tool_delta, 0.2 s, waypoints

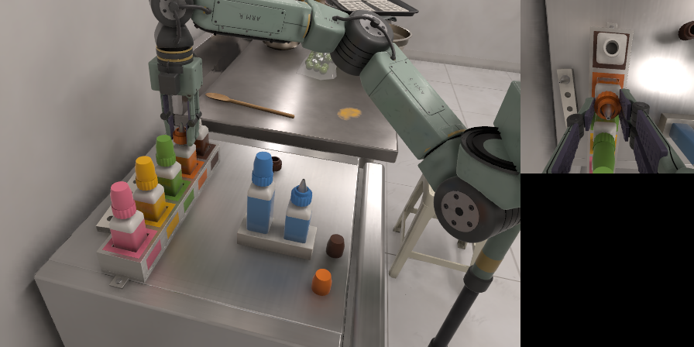R -141 400 688, 0 100 0, 98 0 -18, 34. Base. Camera 538, 3 58 81, 100 -5 0

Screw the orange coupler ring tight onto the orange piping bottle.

R500500499500500497510 B500500500
